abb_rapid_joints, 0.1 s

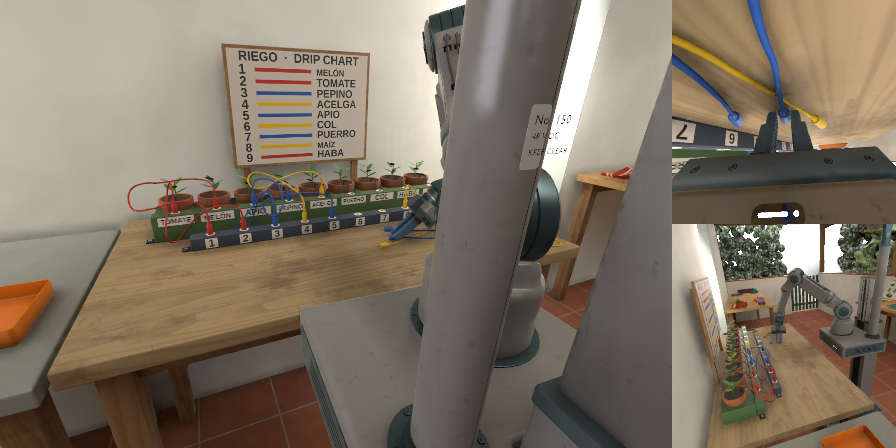R joints 21 48 -19 109 62 68 21, 493 -128 18, 18 69 -70, -97 26 0, 16. Torso joints 508. Base. Camera -228 299 367, 88 -30 -36, -32 -95 1
MoveAbsJ [20.7,47.7,-18.9,108.8,62.4,68.1,21.0], vmax, fine, tool0;
g_MoveTo 15.8;
Set_torso [508.0];
Set_base [0.0,0.0,0.0];

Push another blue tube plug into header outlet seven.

MoveAbsJ [20.5,47.4,-18.8,109.4,62.8,67.4,20.5], vmax, fine, tool0;
g_MoveTo 0.4;
Set_base [-0.1,0.0,0.0];
